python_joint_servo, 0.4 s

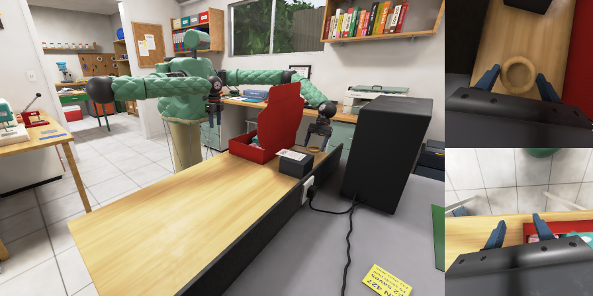R joints 98 67 -96 138 -87 89 62, 520 -270 153, 0 0 -100, -16 99 0, 56. L joints 93 25 -109 69 128 -54 -62, 960 19 42, -1 -55 -84, -100 2 0, 77. Torso joints 577. Base. Camera 1288 -1026 468, -63 67 -39, 73 68 -2
right.servo_j([1.705, 1.175, -1.667, 2.416, -1.526, 1.551, 1.082])
right.gripper.move(0.056)
left.servo_j([1.616, 0.431, -1.903, 1.212, 2.243, -0.944, -1.076])
left.gripper.move(0.077)
torso.move(0.577)
base.move(0.000, 0.000, 0.000)

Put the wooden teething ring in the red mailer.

right.servo_j([1.703, 1.175, -1.668, 2.416, -1.528, 1.550, 1.082])
left.servo_j([1.639, 0.512, -1.876, 1.249, 2.250, -0.992, -1.102])
left.gripper.move(0.073)
torso.move(0.578)
